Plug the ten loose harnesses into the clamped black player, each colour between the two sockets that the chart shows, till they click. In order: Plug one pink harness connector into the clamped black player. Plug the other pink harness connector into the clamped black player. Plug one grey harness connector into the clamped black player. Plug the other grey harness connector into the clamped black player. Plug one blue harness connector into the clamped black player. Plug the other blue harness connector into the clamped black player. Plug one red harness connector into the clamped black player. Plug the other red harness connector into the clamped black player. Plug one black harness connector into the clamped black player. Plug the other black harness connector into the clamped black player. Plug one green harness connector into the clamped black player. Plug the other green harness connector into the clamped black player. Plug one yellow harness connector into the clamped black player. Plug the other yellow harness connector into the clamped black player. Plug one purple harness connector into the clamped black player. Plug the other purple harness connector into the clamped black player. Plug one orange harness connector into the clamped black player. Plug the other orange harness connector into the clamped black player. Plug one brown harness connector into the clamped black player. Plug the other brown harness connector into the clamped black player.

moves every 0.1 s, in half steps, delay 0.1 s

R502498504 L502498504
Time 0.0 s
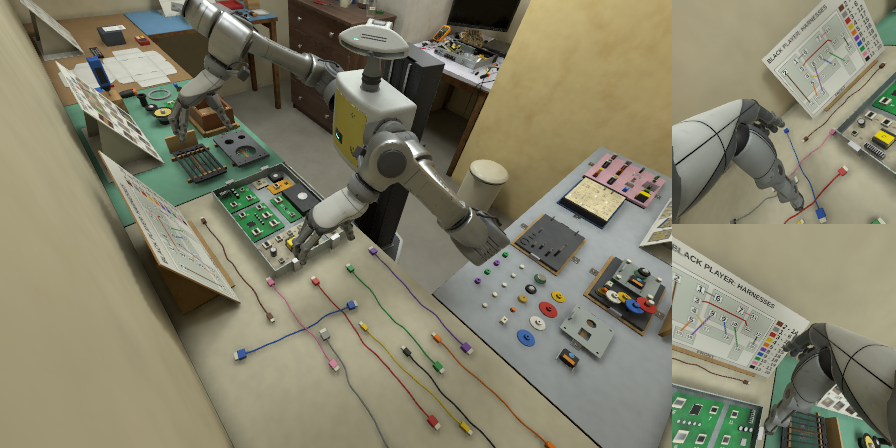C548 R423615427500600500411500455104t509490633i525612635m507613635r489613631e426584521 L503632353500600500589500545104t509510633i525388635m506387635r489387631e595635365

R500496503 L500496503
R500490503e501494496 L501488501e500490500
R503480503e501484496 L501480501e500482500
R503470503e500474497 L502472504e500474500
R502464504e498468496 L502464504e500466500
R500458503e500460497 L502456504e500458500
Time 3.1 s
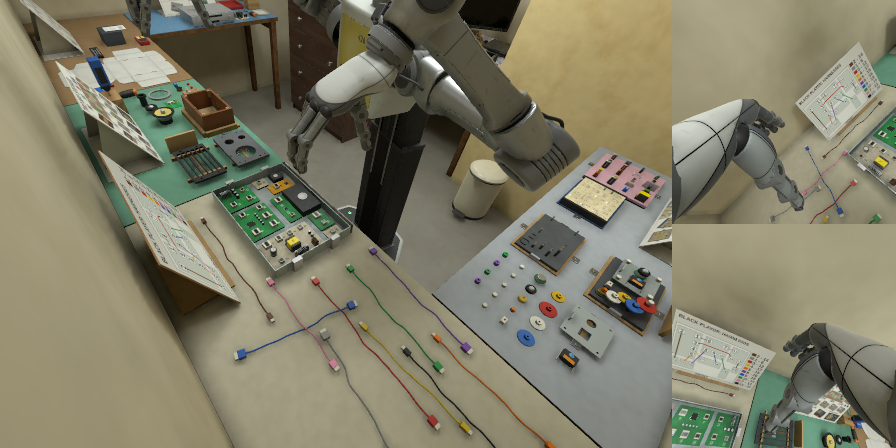C548 R423553427500600500411500455104t509490633i525612635m507613635r489613631e426524522 L503571353500600500589500545104t509510633i525388635m506387635r489387631e595574365

R502460504e500462494 L502460504e500460500
R502466504e498464496 L502466504e500464500
R502472504e498472496 L500472503e500472500
R502482504e498484496 L500482503e500482500
R500490503 L502490504
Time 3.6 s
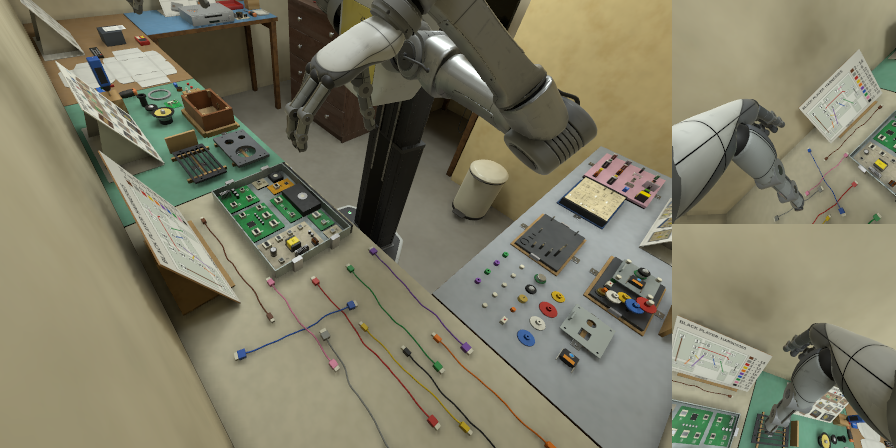C548 R423544427500600500411500455104t509490633i525612635m507613635r489613631e426514522 L503562353500600500589500545104t509510633i525388635m506387635r489387631e595565365

hold
hold
hold
hold
B498505503
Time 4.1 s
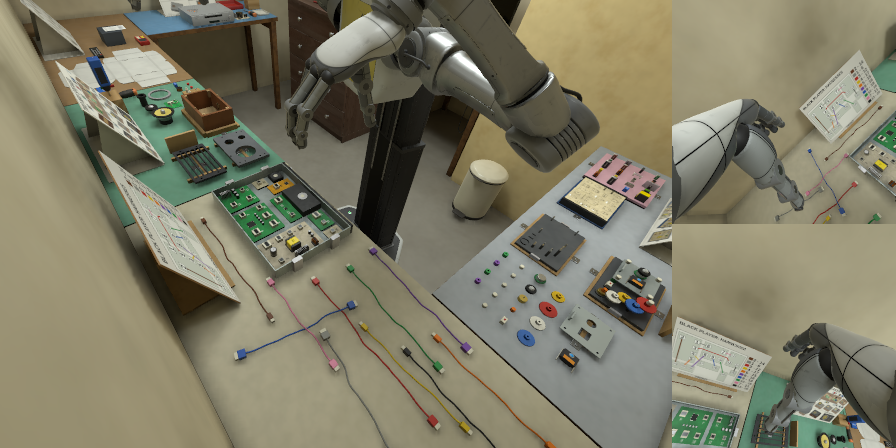C548 R423544427500600500411500455104t509490633i525612635m507613635r489613631e426514521 L503561353500600500589500545104t509510633i525388635m506387635r489387631e595564365

B493515509
B488526516
B483536523
B479545528
B477550531
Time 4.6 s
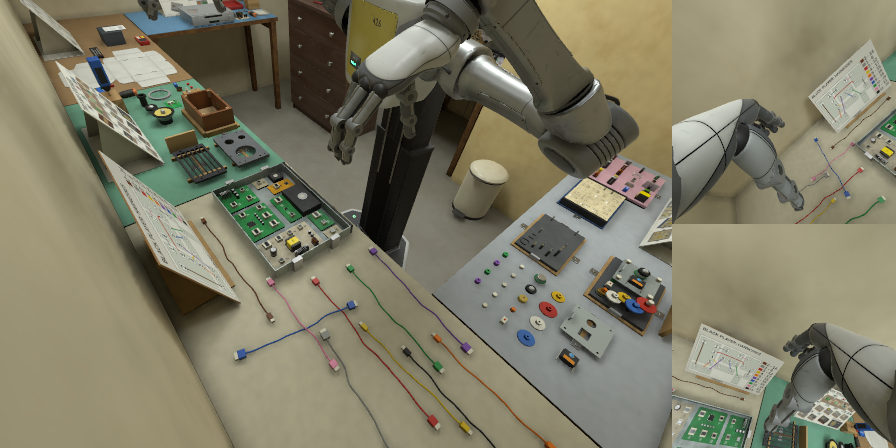C548 R438544413500600500413500450104t509490633i525612635m507613635r489613631e434513509 L522561344500600500587500550104t509510633i525388635m506387635r489387631e611565361

R504498501 B475553533
B475553534
B476551532
B479545529
L497496506 B482538524
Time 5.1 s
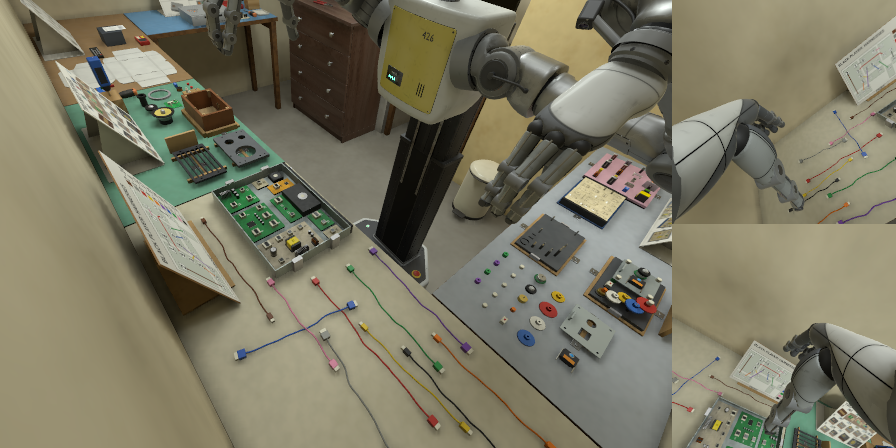C548 R477543381500600500420500440104t509490633i525612635m507613635r489613631e460513478 L568561323500600500580500560104t509510633i525388635m506387635r489387631e653564351

B486529519
B492518511
hold
hold
hold
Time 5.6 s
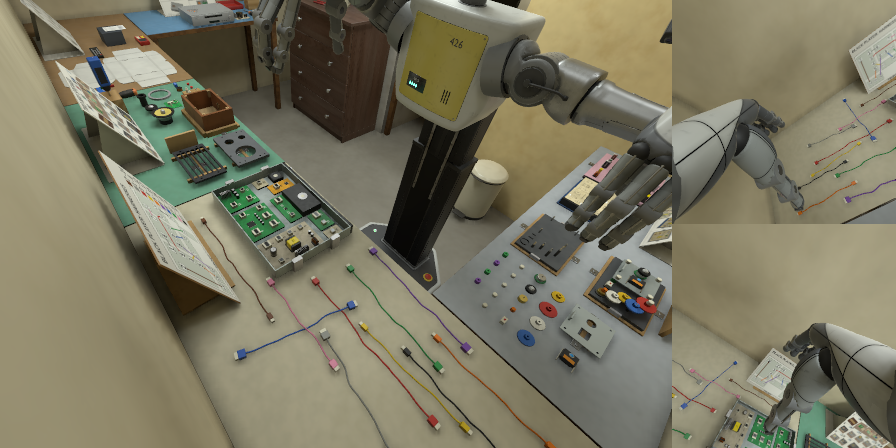C548 R492543371500600500423500437104t509490633i525612635m507613635r489613631e473514465 L586561317500600500577500563104t509510633i525388635m506387635r489387631e673563349

hold
hold
hold
hold
hold
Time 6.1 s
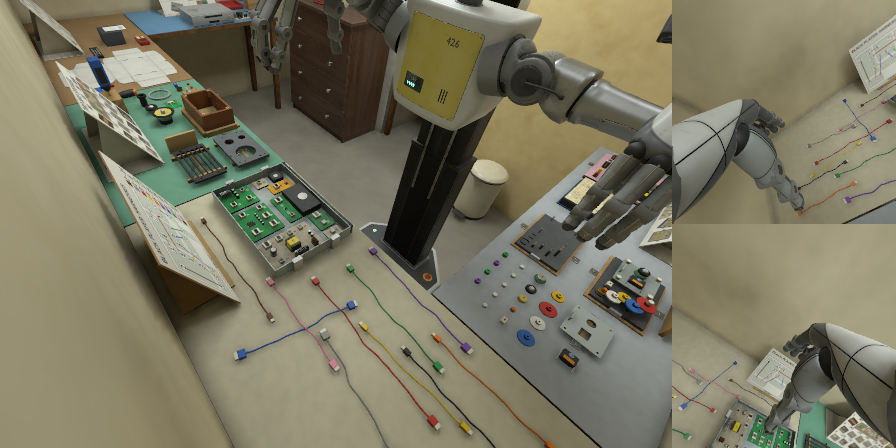C548 R492543371500600500423500437104t509490633i525612635m507613635r489613631e474513464 L586561317500600500577500563104t509510633i525388635m506387635r489387631e673565349

hold
hold
hold
Li499500500m500503500
Li497500500m499521497r499514501
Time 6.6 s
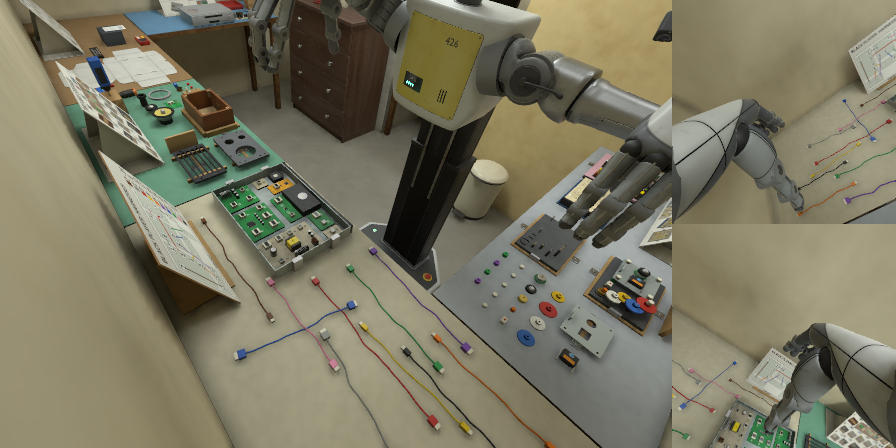C548 R491543372500600500423500437104t509490633i525612635m507613635r489613631e474513464 L585561317500600500577500563104t509510633i525387635m506388635r489387631e673564349

Li494500500m499551481r499542493
Li493500500m500558455r500564464
Lm501538452r501549446
Lm501513468r502523455
Lm501501489r501504480
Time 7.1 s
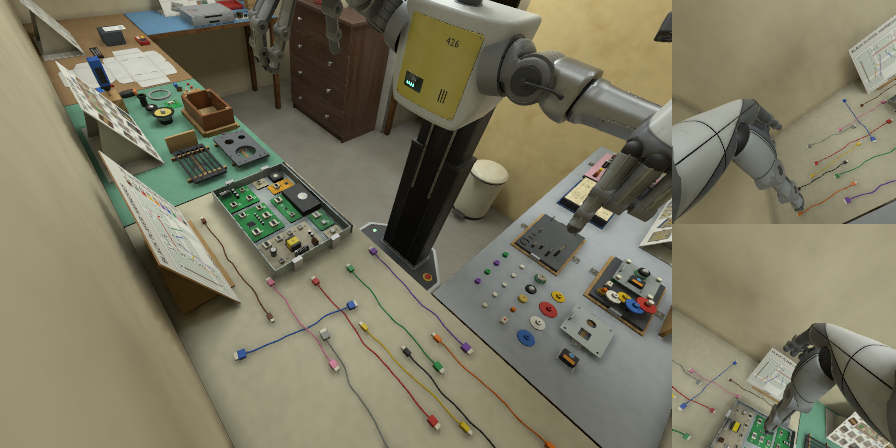C548 R491543372500600500423500437104t509490633i525612635m507613635r489613631e473513464 L585561317500600500577500563073t509510633i517389635m506452587r488455586e673564349

Lm500500496r501501493
Lr500500495
Ri499500500m500497500
Ri497500500m499479497r499486501
Ri494500500m499449481r499458493
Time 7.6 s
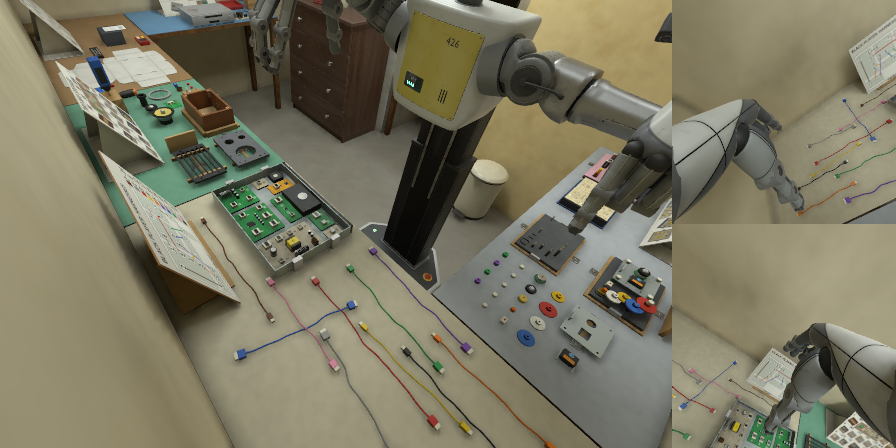C548 R491543371500600500423500437104t509490633i524612635m506610635r489612631e474513464 L585561317500600500577500563073t509510633i517389635m506453580r489457572e673564349

Ri493500499m500442455r500436464
Rm501462452r501451446
Rm501487468r502477455
Rm501499489
Rm500500496r501499493
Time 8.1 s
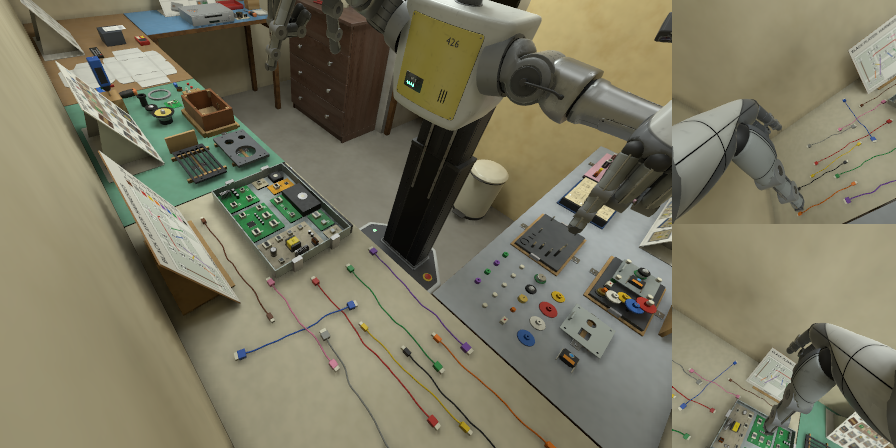C548 R491543371500600500423500437073t509490633i517612634m506547582r489543578e474513464 L585561317500600500577500563073t509510633i517389635m506453580r489457572e673564349

Rr500501495
hold
hold
hold
L500500503
L494506500501498501500
